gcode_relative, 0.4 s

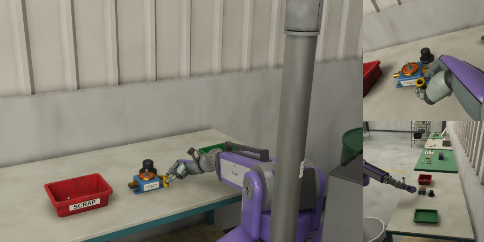R 648 -199 60, 45 64 -62, 82 -57 0, 2, tips 15 30 122, 16 62 122, 6 33 81, -8 30 73, -16 31 64. Camera -368 817 759, 65 -70 -31, -73 -68 1

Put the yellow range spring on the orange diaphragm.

G91 G1 X53.7 Y14.9 Z55.4 A0.1 B0.1 C-0.2 S0.0
M100 (middle) 0.6 -0.9 -4.7
M100 (ring) 0.2 -1.2 -4.2
M100 (little) -0.6 -0.4 -3.6
